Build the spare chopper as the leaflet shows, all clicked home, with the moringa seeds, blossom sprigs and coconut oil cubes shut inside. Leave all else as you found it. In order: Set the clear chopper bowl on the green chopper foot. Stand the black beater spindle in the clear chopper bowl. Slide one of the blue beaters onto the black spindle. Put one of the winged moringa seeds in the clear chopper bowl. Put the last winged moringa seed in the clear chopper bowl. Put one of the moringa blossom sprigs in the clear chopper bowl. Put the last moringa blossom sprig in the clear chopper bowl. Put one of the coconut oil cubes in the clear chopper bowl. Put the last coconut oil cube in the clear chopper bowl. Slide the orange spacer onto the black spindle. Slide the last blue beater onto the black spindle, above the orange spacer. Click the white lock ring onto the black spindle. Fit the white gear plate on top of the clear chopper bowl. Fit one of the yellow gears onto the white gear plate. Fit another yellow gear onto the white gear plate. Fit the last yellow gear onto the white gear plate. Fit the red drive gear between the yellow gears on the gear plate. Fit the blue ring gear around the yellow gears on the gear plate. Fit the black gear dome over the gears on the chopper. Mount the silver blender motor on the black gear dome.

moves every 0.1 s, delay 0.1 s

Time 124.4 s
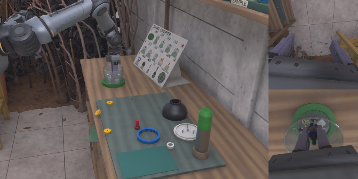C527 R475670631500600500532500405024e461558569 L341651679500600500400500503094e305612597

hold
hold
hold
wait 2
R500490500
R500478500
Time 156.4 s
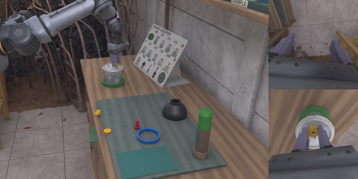C527 R478653627500600500442500418028e466553559 L341651679500600500400500503094e305612597

R500506500
R500505500
R500505500
R500505500
hold
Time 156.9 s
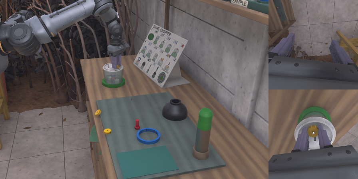C527 R478656627500600500442500418028e466554559 L341651679500600500400500503094e305612597

hold
R500500500500501500510
R500500499500500500506
hold
R500500500
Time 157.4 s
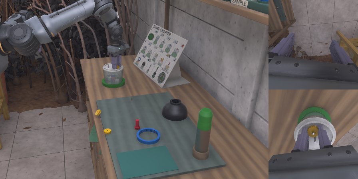C527 R478656627500600500442500418028e466554559 L341651679500600500400500503094e305612597

hold
hold
hold
hold
R500491499
R500482498500500499507
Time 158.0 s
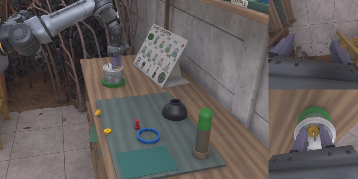C527 R478656627500600500442500418034e466554559 L341651679500600500400500503094e305612597

R501480496499498498500
R501484491497495497500
R502489485496491494500
R503494480495488491500
R503497477495487490500
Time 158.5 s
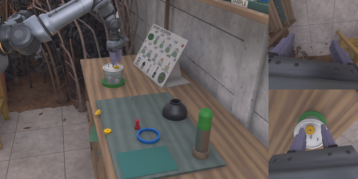C527 R479647620510599496453501412041e465547555 L341651679500600500400500503094e305612597

R504498476495487490500
R504500476495487490500
R503502477496487489500
R503505477497487489500
R504509477497487489500
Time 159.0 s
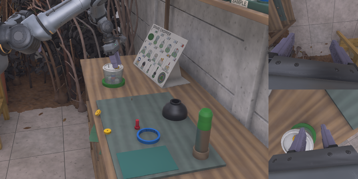C527 R481647609529595493475501403041e465543551 L341651679500600500400500503094e305612597

R504513478498487489500
R503516478498487489500
R503518478499487489500
R504519479500486489500
R503519479500486489500
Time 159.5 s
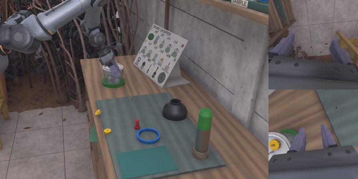C527 R483657595551586502503501400041e467544547 L341651679500600500400500503094e305612597

R503518479500487489500
R503516482501489490500
R502514484502490491500
R501510489502492493500
R501506493501495496500
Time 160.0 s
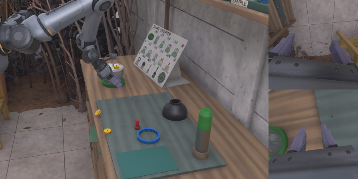C527 R485665586564575516523500403041e469549548 L341651679500600500400500503094e305612597

R501502497
R500501499
hold
R500500500
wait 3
R500500501
hold
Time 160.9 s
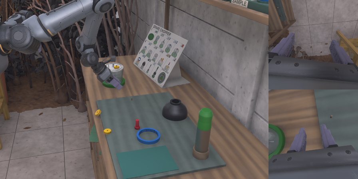C527 R485666585565574517525500403041e469549548 L341651679500600500400500503094e305612597

hold
hold
B497502500
B488506500
R500501499 B475513500
B463520500
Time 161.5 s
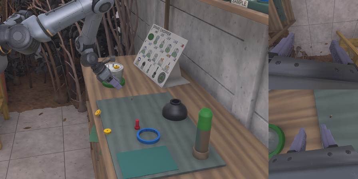C527 R484665584565574517525500403041e468549546 L340650677500600500400500503094e304612595

B455525499
B450528499
B448528500
B451527500
B457523500
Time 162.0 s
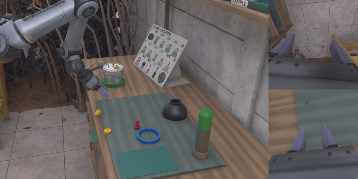C527 R470666558565575517525500403041e454550521 L326651652500600500400500503094e290612571

B466518500
B477513500
B489506500
hold
hold
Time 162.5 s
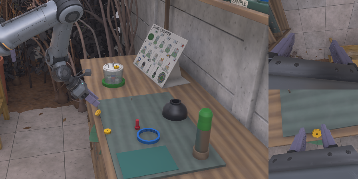C527 R460666542565574517525500403041e445550505 L316651636500600500400500503094e281612554

hold
hold
hold
R500508498
R500516496501500499500
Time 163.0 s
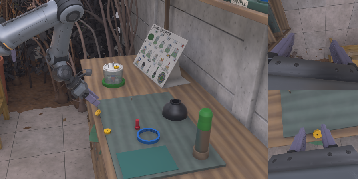C527 R461666543565574517525500403041e445550505 L317651636500600500400500503094e281612555

R501523495501500498500
R501527496500500498500
R500523498e503521511
R499515499500500500484
R500507500
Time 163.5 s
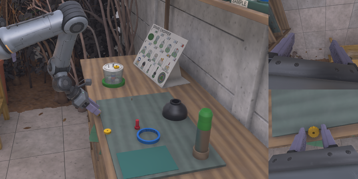C527 R461678541566573517525500403041e448561509 L317651636500600500400500503094e281612555

R500503500
hold
R500500500
hold
hold
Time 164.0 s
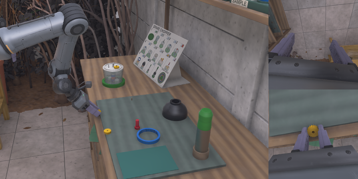C527 R461679541566573517525500403028e448562510 L317651636500600500400500503094e281612555

hold
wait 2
R500490500
R499480501500500501500
R497476506499499504500
R496477510498498508500
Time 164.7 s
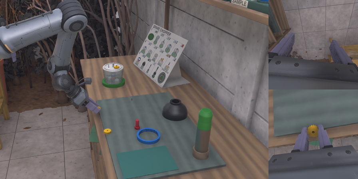C527 R461674541565574517525501403028e448559508 L317651636500600500400500503094e281612555

R493479515496497512500
R491482519495496515500
R490483521495496517500e494480484
R489483521495496517500
R489483521495496517500
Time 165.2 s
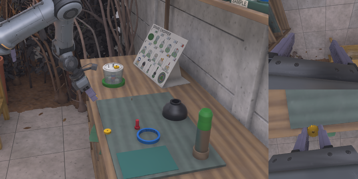C527 R456663550543589514531500405028e445545497 L317651636500600500400500503094e281612555

R489483521494496517500
R489482520494496516500
R489483520494496516500
R490485518494496515500
R492486515494497513500
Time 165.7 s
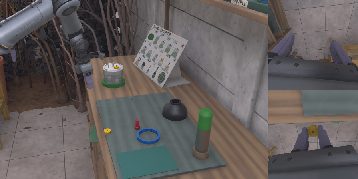C527 R449653563510599505539500408028e443542497 L317651636500600500400500503094e281612555

R494490511496498509500
R495493507498498506500
R497497503499499503500
hold
hold
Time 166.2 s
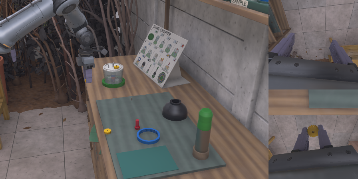C527 R447649566500600500542500409028e442541501 L317651636500600500400500503094e281612555

hold
B503499500
B512496500
R501499501 B524493500
B535490500
B545487500
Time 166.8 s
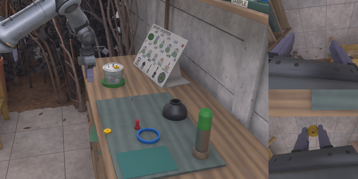C527 R449650571500600500542500409028e444541506 L318651641500600500400500503094e283612560

B553485500
B558483500
B560483500
B559483500
B556484500
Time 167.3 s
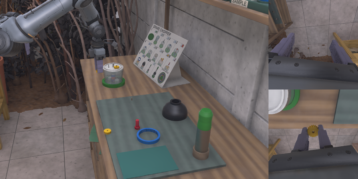C527 R458649600500600500542500409028e453541535 L328651670500600500400500503094e292612589

B550485500
B541488500
B532491500
B521494500
hold
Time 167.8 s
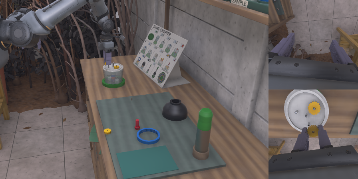C527 R466649626500600500542500409028e461541560 L336650696500600500400500503094e300612614

hold
hold
hold
hold
hold
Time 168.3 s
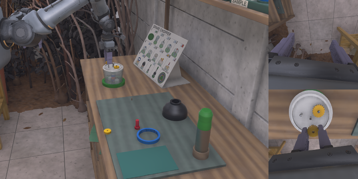C527 R467649628500600500542500409028e462541562 L336651698500600500400500503094e300612616

hold
R500502501
R501504502
R501505502
R501505501
R500505500
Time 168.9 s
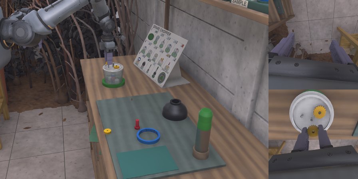C527 R467651628500600500542500409028e462542563 L336651698500600500400500503094e300612616

R500505500
R500505500
R500500500
hold
hold
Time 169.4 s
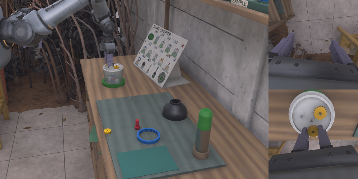C527 R467652628500600500542500409028e462543564 L336651698500600500400500503094e300612616

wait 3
R500500499
R500501499
R500501499
R500501499
hold
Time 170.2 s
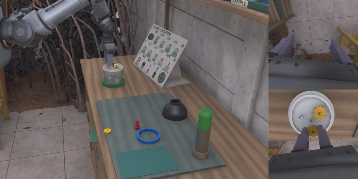C527 R467652628500600501542501409028e462543563 L336651698500600500400500503094e300612616

R500501500
hold
hold
R500500499
hold
hold
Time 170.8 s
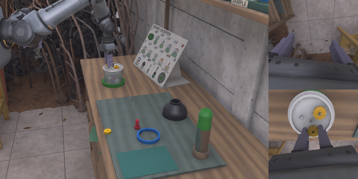C527 R467653628500600501542500409028e462543563 L336651698500600500400500503094e300612616

R500501500
R500502500
R500503500
R500504500
R500504500
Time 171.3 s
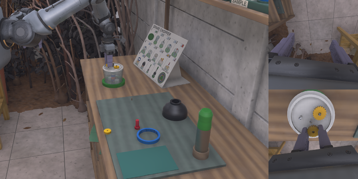C527 R467654628500600500542500409028e462543564 L336651698500600500400500503094e300612616

R500504500
R500505500
R500505500
hold
hold
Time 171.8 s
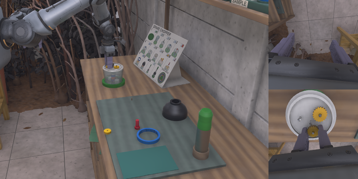C527 R467656628500600500541500409028e463545564 L336651698500600500400500503094e300612616

R500500500500500500510
R500500500500500500506
hold
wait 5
R500490499
R501481497500500500507
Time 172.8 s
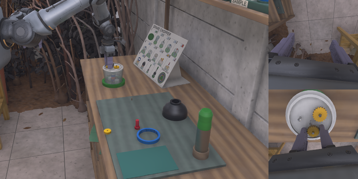C527 R467656628500600500541500409034e463545564 L336651698500600500400500503094e300612616

R506480492
R512485485500499500500
R521492474
R527498464500499500500
R529501458500498500500
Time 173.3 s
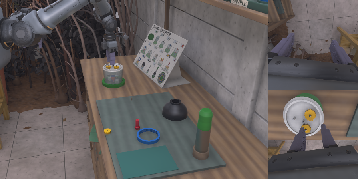C527 R474648619500600501542501409041e464541551 L336651698500600500400500503094e300612616

R529502456499498500500e498492470
R527503454499498500500e495490473
R525504453500498500500e494490473
R521506452500498500500
R518506450499498500500
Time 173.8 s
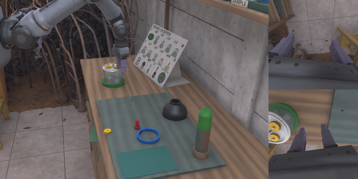C527 R488649596500600501546501411041e463537538 L336651698500600500400500503094e300612616

R515505449499498500500
R512505449500498500500
R508506448500498500500
R505506447500498499500
R501505447500498499500
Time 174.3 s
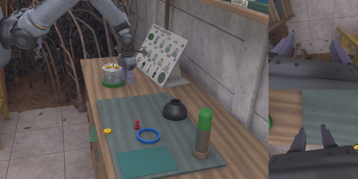C527 R496653565500600500549500413041e456531522 L336651698500600500400500503094e300612616

R497505447500498500500
R493505448500498500500
R490505448499498500500
R487505449499498500500
R484505450500498500500
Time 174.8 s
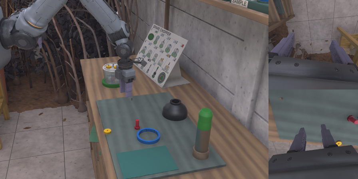C527 R493656536500600500553500415041e448527511 L336651698500600500400500503094e300612616

R481506451
R478506452500498500500e490488506
R477505454e496486523
R476505457500499500500e500491519
R479508465500499500500e506499513
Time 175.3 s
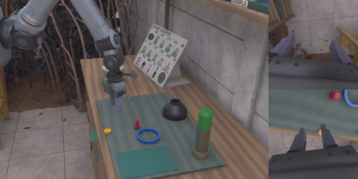C527 R483658512500600500555500417041e443522512 L336651698500600500400500503094e300612616

R485511475e512505514
R491514486e517510514
R496514494e517511512
R499509498500499500500e511508508
Re503503503
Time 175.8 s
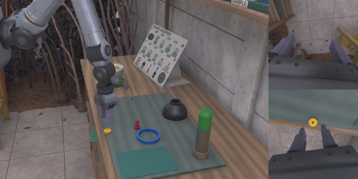C527 R476665500500600500556500417041e450525519 L336650698500600500400500503094e300612616

hold
hold
R500500501
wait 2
R500500501
hold
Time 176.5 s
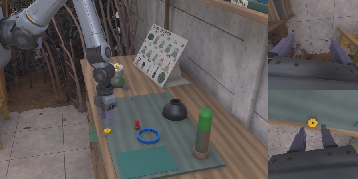C527 R476665500500600500557500418041e450526520 L336651698500600500400500503094e300612616

hold
hold
R500508500e508507505
R500517500e517515509
R500524500e519520505
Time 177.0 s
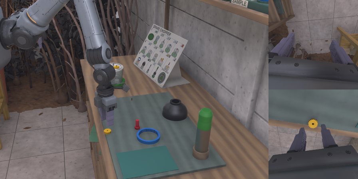C527 R476668500500600500557500418041e452527521 L336651698500600500400500503094e300612616

R500526500e517522498
R500522501
R500515501500500500482
R500508500
hold
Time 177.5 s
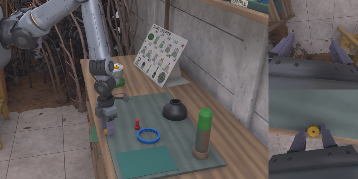C527 R476679501500600500557500418037e460538521 L336651698500600500400500503094e300612616

hold
R500500500
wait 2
R500490502
R501481505500499500500
R506480516500497500500
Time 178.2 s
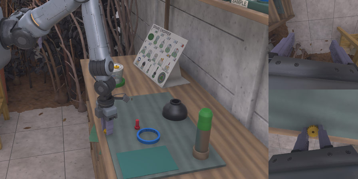C527 R476676501500600500557500418028e458534522 L336651698500600500400500503094e300612616

R509483529500495500500
R512486541500492500500
R514487549500491500500
R513487552500491500500
R512487552500490500500
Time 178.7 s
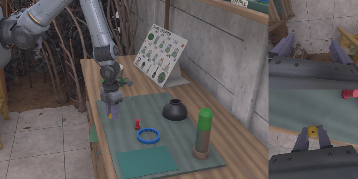C527 R481667521500600500567500426028e453526532 L336651698500600500400500503094e300612616

R511488553500490500500
R509488554500490500500
R507487553501490500500
R506487553501490500500
R503488554500490500500
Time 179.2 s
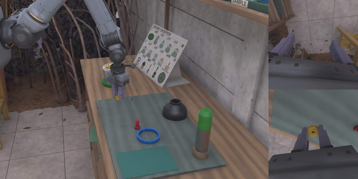C527 R486661548500600500579500439028e451523539 L336651698500600500400500503094e300612616

R502488555500490500500e500500510
R500488554500490500500e506505497
R498488553500490500500e511511491
R497487553500490500500e511512500
R495487554500491500500e510512509
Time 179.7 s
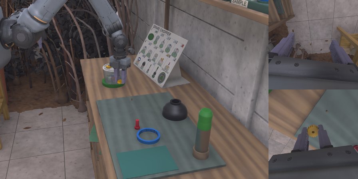C527 R486654578500600500589500455028e453524542 L336651698500600500400500503094e300612616

R494488554500491500500e509511515
R492489553500490500500
R490491553500490500500
R488494554501490500500
R486498554501490500500
